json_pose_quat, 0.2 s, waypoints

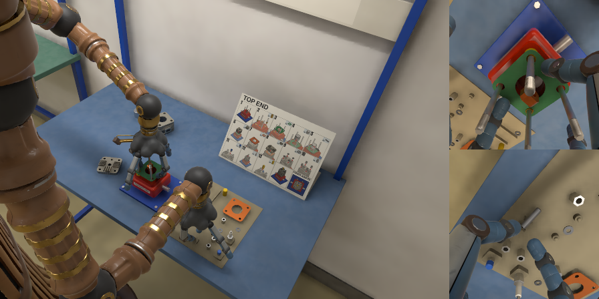R 477 -219 54, 0 1 -100, 97 26 0, 20, tips 0 -20 179, 146 0 157, 0 20 179, -146 0 158. L 471 78 114, -8 -3 -100, -34 94 0, 66, tips 0 43 178, 116 0 177, 1 -42 178, -117 0 176. Base. Camera 73 -745 1108, 49 52 -69, 78 -62 9
{"right": {"position": [0.477, -0.219, 0.054], "rotation": [0.001, -0.608, -0.794, -0.004], "gripper": 0.020, "thumb": [0.000, -0.020, 0.179], "index": [0.146, 0.000, 0.157], "middle": [0.000, 0.020, 0.179], "ring": [-0.146, 0.000, 0.158]}, "left": {"position": [0.471, 0.078, 0.114], "rotation": [0.042, 0.174, -0.984, 0.009], "gripper": 0.066, "thumb": [0.000, 0.043, 0.178], "index": [0.116, 0.000, 0.177], "middle": [0.001, -0.042, 0.178], "ring": [-0.117, 0.000, 0.176]}, "base": [0.000, 0.000, 0.000]}

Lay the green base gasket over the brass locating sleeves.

{"right": {"rotation": [0.000, -0.603, -0.797, -0.004], "index": [0.146, 0.000, 0.158], "ring": [-0.146, 0.000, 0.157]}, "left": {"position": [0.471, 0.078, 0.108], "rotation": [0.046, 0.174, -0.984, 0.002], "gripper": 0.052, "thumb": [0.000, 0.033, 0.174], "index": [0.117, 0.000, 0.177], "middle": [0.000, -0.025, 0.171]}}
